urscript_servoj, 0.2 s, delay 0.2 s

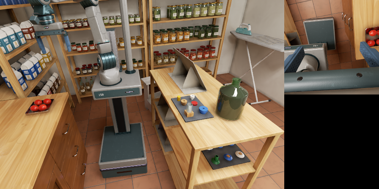R joints -23 -14 -47 103 -10 86 -22, 330 -191 1284, 0 0 -100, 0 -100 0, 110. Torso joints 566. Base. Camera 1142 165 1488, -85 5 -53, 9 99 -6
servoj([-0.3993, -0.2443, -0.8162, 1.8030, -0.1769, 1.5075, -0.3907])
rq_move(0)
set_torso([0.566])
set_base([0.000, 0.000, 0.0000])

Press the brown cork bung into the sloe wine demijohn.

servoj([-0.4000, -0.2405, -0.8179, 1.8015, -0.1753, 1.5077, -0.3920])
set_base([0.097, 0.000, 0.0023])
